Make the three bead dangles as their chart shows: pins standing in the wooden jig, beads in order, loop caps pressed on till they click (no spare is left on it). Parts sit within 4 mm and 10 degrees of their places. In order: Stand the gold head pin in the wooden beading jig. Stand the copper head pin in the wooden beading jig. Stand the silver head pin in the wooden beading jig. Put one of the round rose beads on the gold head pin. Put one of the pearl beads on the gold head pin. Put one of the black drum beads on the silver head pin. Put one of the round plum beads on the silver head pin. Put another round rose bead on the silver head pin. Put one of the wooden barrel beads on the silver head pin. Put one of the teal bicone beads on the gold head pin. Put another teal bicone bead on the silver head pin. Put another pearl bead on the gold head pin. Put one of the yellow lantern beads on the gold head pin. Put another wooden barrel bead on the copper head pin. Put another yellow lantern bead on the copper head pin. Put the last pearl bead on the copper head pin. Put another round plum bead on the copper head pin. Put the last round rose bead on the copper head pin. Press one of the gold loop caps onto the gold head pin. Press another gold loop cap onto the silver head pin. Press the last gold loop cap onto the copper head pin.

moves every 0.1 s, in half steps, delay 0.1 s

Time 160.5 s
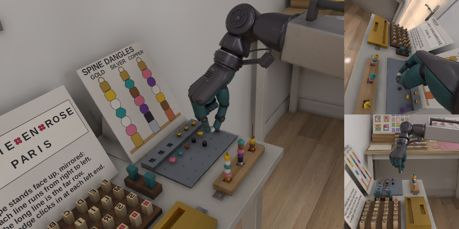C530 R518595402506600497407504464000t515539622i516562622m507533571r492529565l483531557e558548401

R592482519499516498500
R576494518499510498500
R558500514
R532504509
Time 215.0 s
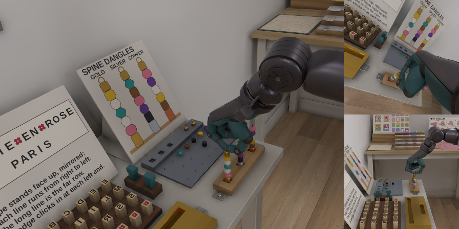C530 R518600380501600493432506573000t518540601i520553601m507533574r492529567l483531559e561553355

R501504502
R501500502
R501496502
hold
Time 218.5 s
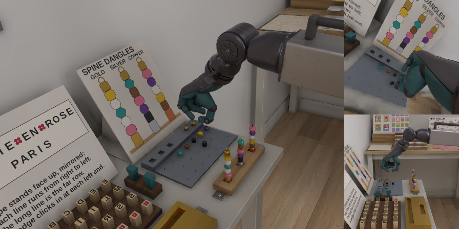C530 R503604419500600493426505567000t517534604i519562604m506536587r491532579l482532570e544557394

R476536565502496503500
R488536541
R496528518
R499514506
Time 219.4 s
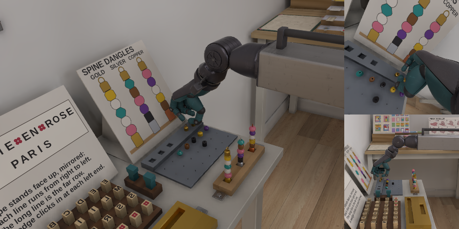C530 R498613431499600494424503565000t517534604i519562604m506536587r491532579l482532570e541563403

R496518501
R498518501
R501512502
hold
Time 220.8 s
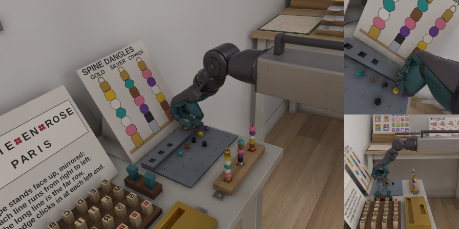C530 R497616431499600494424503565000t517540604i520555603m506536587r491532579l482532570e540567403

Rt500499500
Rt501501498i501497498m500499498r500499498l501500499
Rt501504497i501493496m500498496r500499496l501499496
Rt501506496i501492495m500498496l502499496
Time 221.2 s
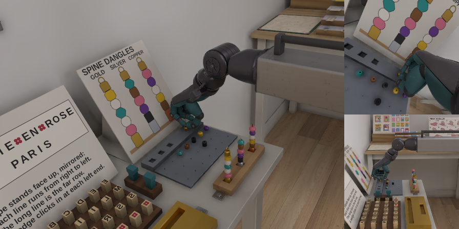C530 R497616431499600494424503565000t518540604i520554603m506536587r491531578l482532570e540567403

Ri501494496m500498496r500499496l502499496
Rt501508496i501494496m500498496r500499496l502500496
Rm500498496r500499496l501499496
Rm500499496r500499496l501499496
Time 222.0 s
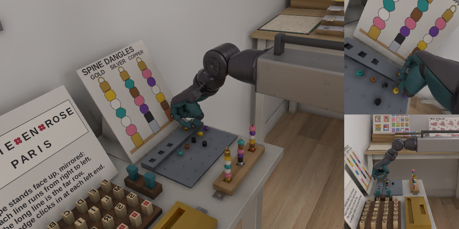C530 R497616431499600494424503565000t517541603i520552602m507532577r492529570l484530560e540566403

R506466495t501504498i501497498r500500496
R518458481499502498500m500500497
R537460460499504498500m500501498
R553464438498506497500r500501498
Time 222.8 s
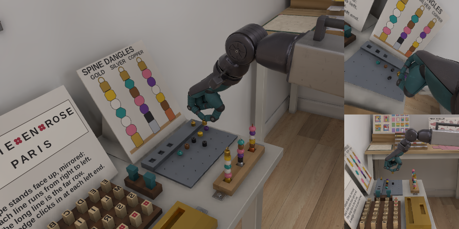C530 R511602414501600494428505569000t517540603i520552602m507532572r492529566l483531558e553554386

R568472424496506495500m500500501r499500499l500500502
R560482433498504497500
R549490446m500500501
R532496466m500500501r500500499
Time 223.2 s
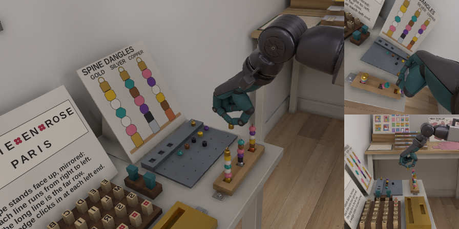C530 R526596397503600493432507573000t518540603i520552602m507533573r492529566l483531558e567549368

R515500486
hold
hold
hold
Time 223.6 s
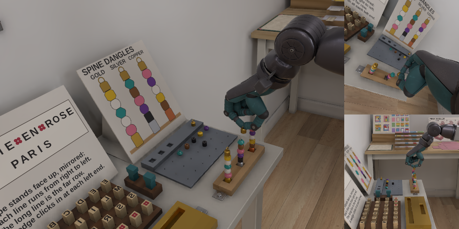C530 R529596394503600493432507573000t518540603i520552602m507533573r492529566l483531558e569549366

R498502497
R494502492
R492502489
R493502490501500502500
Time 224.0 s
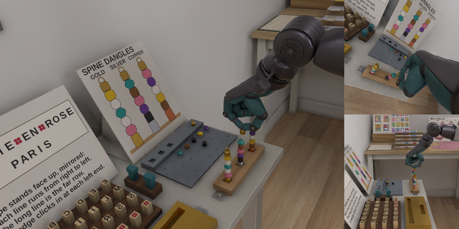C530 R528596392504600493432508573000t518540603i520552602m507533573r492529566l483531558e568549365

R496506498
R499508506
R500508507
R500508507
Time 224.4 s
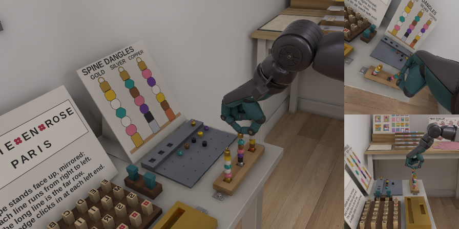C530 R527598392503600493432507573000t518540603i520552602m507533573r492529566l483531558e568551364

R501506504
R501504502
hold
hold
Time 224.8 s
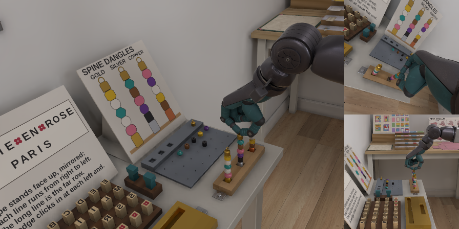C530 R527599392503600493432507573000t518540603i520552602m507533573r492529566l483531558e568551364

hold
R501504502
R501506502
R502508503
R501510504
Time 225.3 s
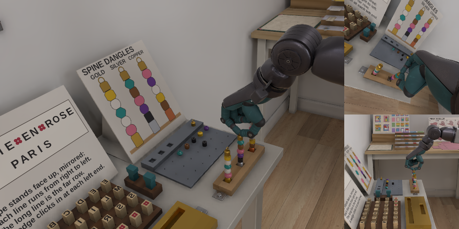C530 R527599392503600493432507573000t518540603i520552602m507533573r492529566l483531558e568552364

R500512503
R501514502
R501514502
hold
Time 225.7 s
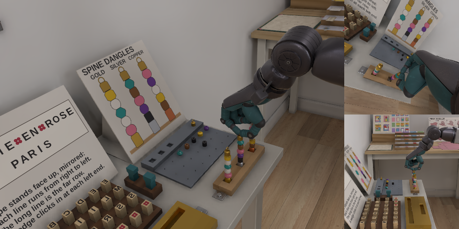C530 R527600392502600493432506573000t518540602i520552601m507533573r492529566l483531558e568553364

hold
R501506502
R501502502
R501498502
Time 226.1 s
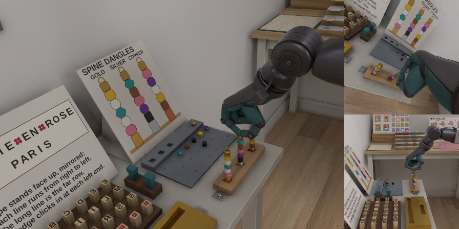C530 R527600392503600493432507573000t518540602i520552601m507533573r492529566l483531558e568552364

R501494502
hold
hold
hold
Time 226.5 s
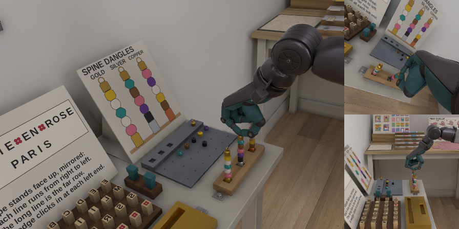C530 R527599392503600493432507573000t518540603i520552602m507533573r492529566l483531558e568552364

Rt500502499i500499499r500500499
Rt500500499i500500499r500500499l500500499
Rt500499500i500501500r499500500l500500499
Rt500499500r499500500l500500501
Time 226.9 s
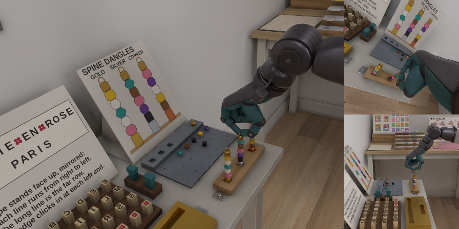C530 R527599392503600493432507573000t517539603i520553602m507533573r492529566l483531558e568552364

Rt500498501i500501501r500500501l500500501
Rt500498501r501500500
Rt500495500i499505501m500500501
Rt500495500i499508502m500502504r500500503l500500502
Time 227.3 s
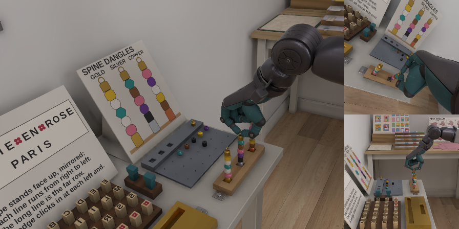C530 R527599392503600493432507573000t517536604i520555603m507533574r492529567l482531558e568552364

Rm500502506l501499506
Rt500499500m499502506r499502509l500501507
Rt500501500m499502505
Rr499502506l500501504
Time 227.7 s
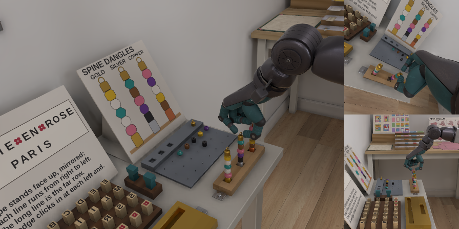C530 R527599392503600493432507573000t517533604i519562605m506535580r492530575l482531565e568552364

Rm500501503l500501506
hold
Rm500501502l500501502
R500486503m500501502l500501502
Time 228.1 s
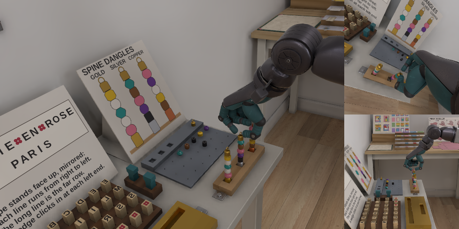C530 R527599392503600493432507573000t517534604i519562605m506536583r491532578l482532570e568552364

R499462506m500500502
R494456515
R485470534m500500501l500500501
R472494556498498501500m500500502
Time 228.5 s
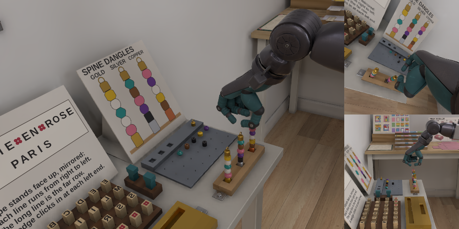C530 R526593394503600493432507573000t517534604i519562605m506536585r491532579l482532570e567547365

R460516577500494503500
R452532590501492504500
R452540593501492504500
R454544592501494504500
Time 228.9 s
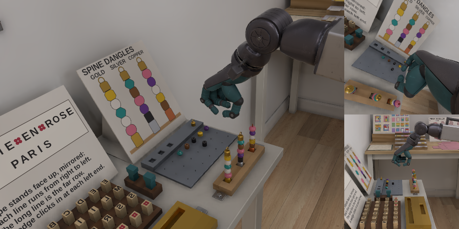C530 R516597412502600493428506569000t517534604i519562605m506536587r491532579l482532570e557550384

R454546592502494503500
R454544589502492503500
R456542585501492504500
R466540568501494504500
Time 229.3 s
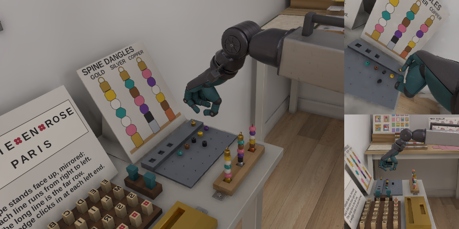C530 R506606430500600493425505565000t517534604i519562605m506536587r491532579l482532570e548558402

R479542543
R491532522
R499516508
hold
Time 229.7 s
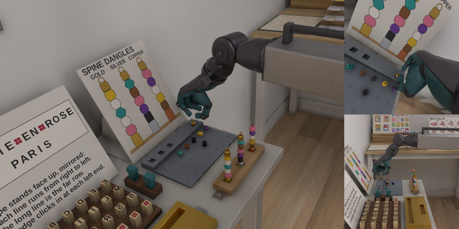C530 R503613436500600494424504564000t517534604i519562605m506536587r491532579l482532570e545563408

hold
hold
R498508501
R496516501
R498518501
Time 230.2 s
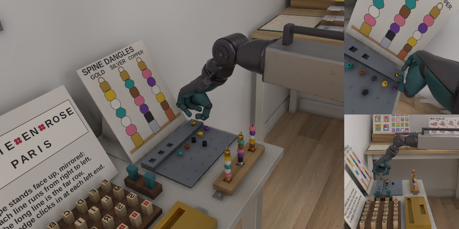C530 R503614436499600494424504565000t517534604i519562605m506536587r491532579l482532570e545565407

R501516502
hold
hold
hold
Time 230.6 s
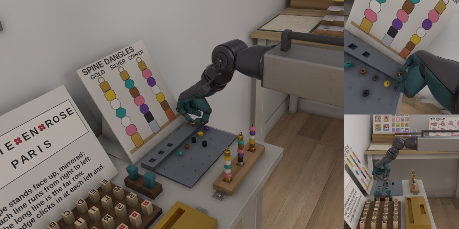C530 R502616436499600494424503565000t517534604i519562605m506536587r491532579l482532570e545567407

Rt500503500i500497499
Rt500505500i500495499
hold
Ri500495499
Ri501495499
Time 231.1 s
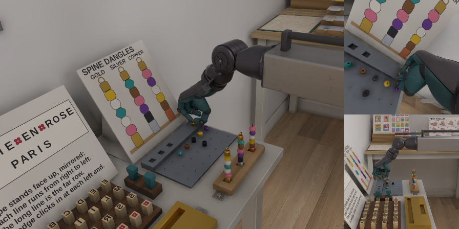C530 R502616436499600494424503565000t517539604i519557604m506536587r491532579l482532570e545567407

Rt500501500i501496499
Rt500502500i500500499
Rt500503500i500501500
Rt500501499i500497498m500500499l501500500
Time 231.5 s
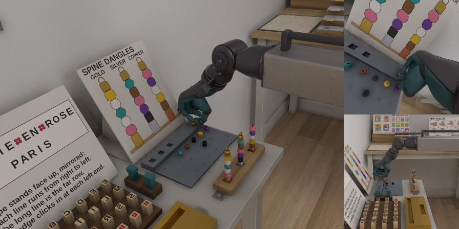C530 R502616436499600494424503565000t517540604i520555603m506536587r491532579l482532570e545567407

Rt501503497i501493496m500498496r500499496l501500497
Rt501505496i502491495l502499496
Rt501506496m500498496r500499496
Rt501507496m500498496r500499496l502499496
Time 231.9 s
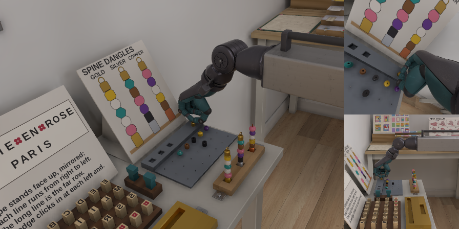C530 R502616436499600494424503565000t517540603i520552602m506534583r491531576l483531567e545567407

Rm500498496r500499496l501499496
Rm500499496r500499496l501499496
Rm500499496r500499496l501499496
Rm500499496r500499496l501500497
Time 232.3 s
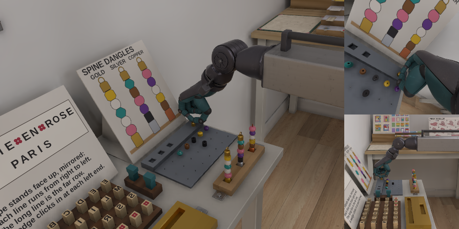C530 R502616436499600494424503565000t517541603i520552602m507533578r491529571l484530561e545567407

R501496502t501505497i501495497m500499496r500499496
R501490502t501504498m500499496r500499496l500501499
R503480500i501496498m500500496r500500496l500501499
R505466496t501504498r500500496l500501499
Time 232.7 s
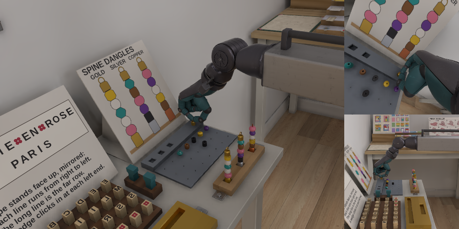C530 R503614436499600494424504565000t518540603i520552602m507532573r492528568l483530558e545565407

R519458486500502500500t501503498i501497498m500501498r500500496l500501499
R541460467499504498500t501503499i500497498
R561464452498508497500r500501497l500500501
R571462442499508496500r500501498
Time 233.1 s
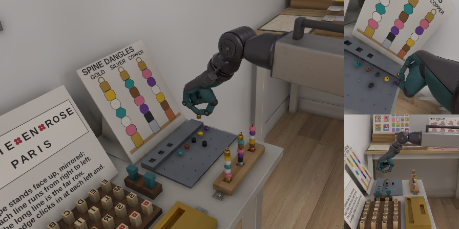C530 R508607431500600494425504566000t518540603i520552602m507532571r492529565l483531557e549560404

R577460436499508496500m500500501r500501499l501500502
R578460434499508496500l501500502
R577464436496508495500
R576472438496508495500m500500502l501500502
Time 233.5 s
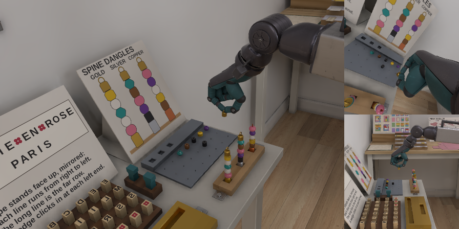C530 R526599416502600493430506571000t518540604i520552602m507532572r492529565l483531558e566551386

R567482446498506497500
R555490457r500500499l501500502
R534496472
R516500488
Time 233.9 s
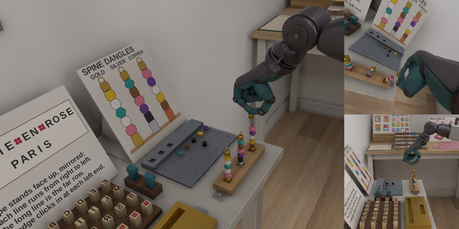C530 R538596406503600493432507573000t518540604i520552602m507532573r492529566l483531558e576549376

R504500499499500498500
hold
R500500503
R497502500502500499500
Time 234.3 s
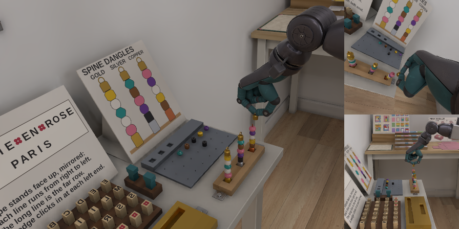C530 R538596406503600492432508573000t518540604i520552602m507532573r492529566l483531558e576549376

R495502494503500498500
R493502490506500498500
R493504490508500497500
R494506495506500498500
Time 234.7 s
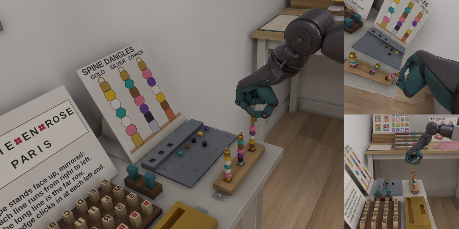C530 R537596404505600496432506573000t518540604i520552602m507532573r492529566l483531558e575549374

R498508501
R500508507
R502508509
R500506507
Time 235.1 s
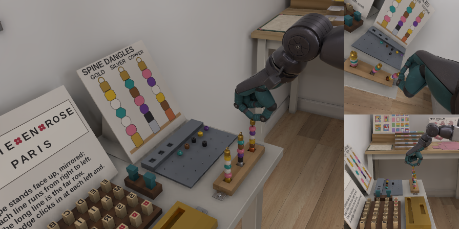C530 R536598404506600498432505574000t518540604i520552602m507532573r492529566l483531558e574551372

R501504502
R500504500i500498499r500500499l500500502
hold
R501500502
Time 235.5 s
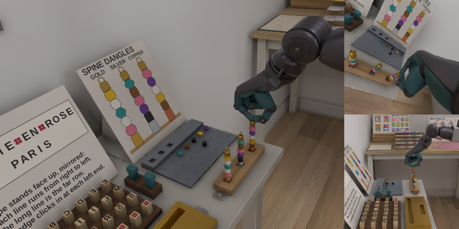C530 R536599404505600498432505574000t518540604i520552603m507532573r492529566l483531559e574552373

hold
hold
R501504502
R501506502
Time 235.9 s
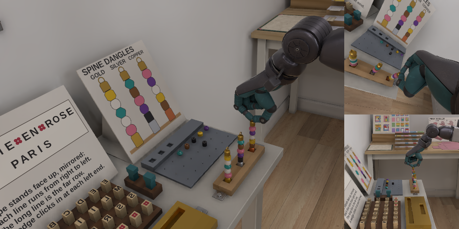C530 R536599404505600498432505574000t518540603i520552603m507532573r492529566l483531559e574552373

R501508502
R500512503
R500514503
R501516502
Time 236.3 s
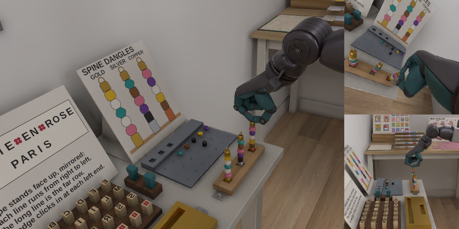C530 R536600404505600498432505574000t518540602i520552602m507532573r492529566l483531559e574552373

hold
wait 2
R501508502
R501504502
R501498502
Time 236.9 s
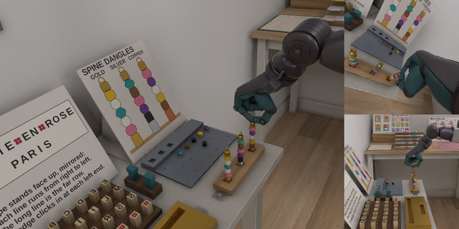C530 R536600404505600498432505574000t518540602i520552601m507532573r492529566l483531559e574552373

R501496502
R501496502
hold
hold
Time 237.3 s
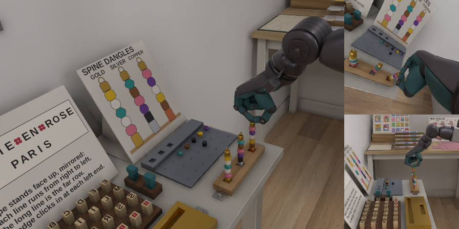C530 R536599404505600498432505574000t518540604i520553603m507532574r492529566l483531559e574552373

hold
Rt500502499i500499499r500500499
Rt500499500i500500499r500500499l500500499
Ri500501500r499500500l500500499
Rt500499500r499500500l500500501
Rt500499500i500501501r500500501l500500501
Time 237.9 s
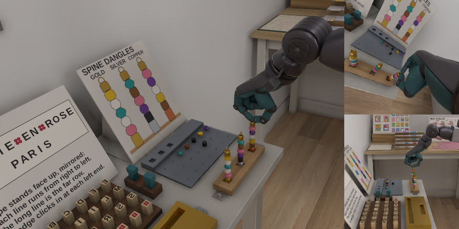C530 R536599404505600498432505574000t517539604i520554603m507532574r492529566l482531558e574552373

Rt500498500r501500500
Rt500495500i499505501m500500501
Rt500494501i498508501m500501506r500500504l500501504
Rt500496501i499506501m500502507r499500506l500501508
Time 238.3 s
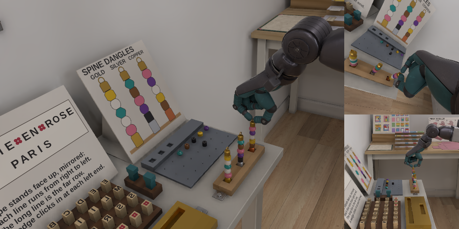C530 R536599404505600498432505574000t517534604i519558604m507533575r493529567l482531560e574552373

Rt500499500m500501505r499499506l500501505
Rt500501499i500501500m500501503r499501503l500501504
Rm500501503r500501503l500501502
Rt500501500r500501503l500501502
Rm499501503r500501503l500501502
Rm499501503r499501503l500500504
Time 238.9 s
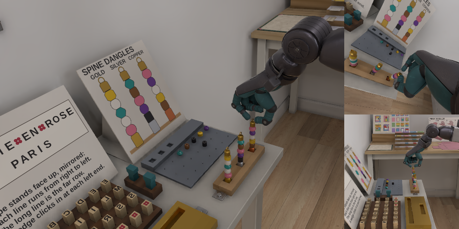C530 R536599404505600498432505574000t517534604i518562605m507535583r492530576l482532567e574552373

R502486503t500496500i499503500m500501503
R501464502t500493500i499507501m500501503l500500501
R504446505500498500500t500490500i499510501m500501502l501500501
R509438508500494500500t499490501i499510500
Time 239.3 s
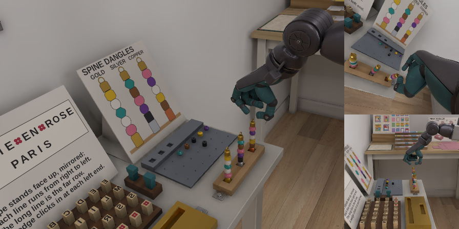C530 R536593404505600498432505573010t518527604i518568605m506536586r491531578l482532570e574546373

R518434517501486504500i499507500
R528432524502478506500
R533438528502478506500
R529450526500480507500
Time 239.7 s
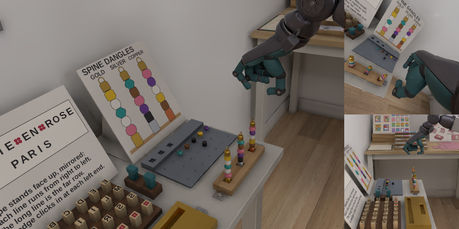C530 R541579408502600500423502564020t517521605i517575605m506536587r491531579l482532570e581536378

R520468517499486506500
hold
R502498503
R500502503500500500500
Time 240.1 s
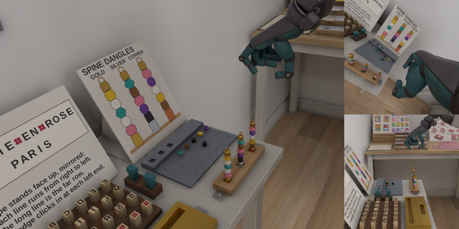C530 R544575410500600500419500559020t517521605i517575605m506536587r491531579l482532570e584533381

hold
hold
hold
hold
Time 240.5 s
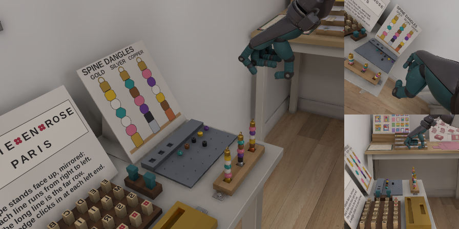C530 R544575410500600500419500559020t517521605i517575605m506536587r491531579l482532570e584533381

hold
hold
